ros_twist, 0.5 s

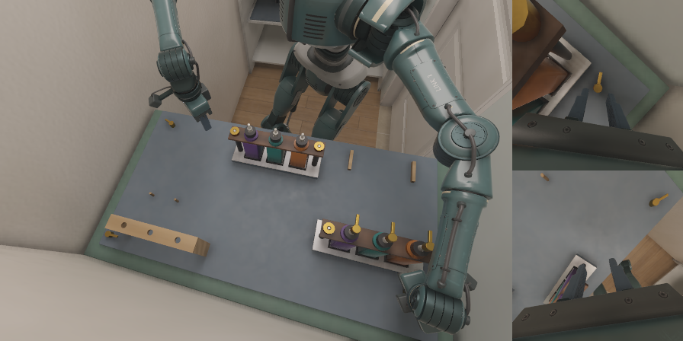R 498 0 180, 0 0 -100, -9 -100 0, 42. L 386 692 66, -23 12 -97, 45 89 0, 33. Base. Camera 608 463 783, -19 -36 -91, -77 64 -9

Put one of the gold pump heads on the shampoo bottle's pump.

right_twist: {linear: {x: 0.000, y: 0.000, z: 0.000}, angular: {x: 0.00, y: 0.00, z: 0.00}}
right_gripper: {position: 0.042}
left_twist: {linear: {x: -0.017, y: 0.009, z: -0.072}, angular: {x: 0.00, y: 0.00, z: 0.02}}
left_gripper: {position: 0.033}
cmd_vel: {linear: {x: 0.000, y: 0.000}, angular: {z: 0.000}}
